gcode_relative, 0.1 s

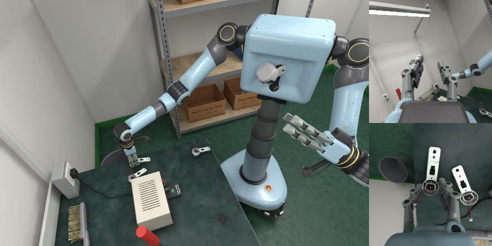R 539 -544 32, -1 -6 -100, 60 80 -5, 39. L 508 88 540, 4 -90 44, -89 -23 -39, 36. Camera 967 66 942, -60 -38 -70, -47 88 -8

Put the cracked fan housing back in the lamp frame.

T1 G91 G1 X0.7 Y-0.1 Z-0.2 A0.0 B0.0 C0.0 S55.4
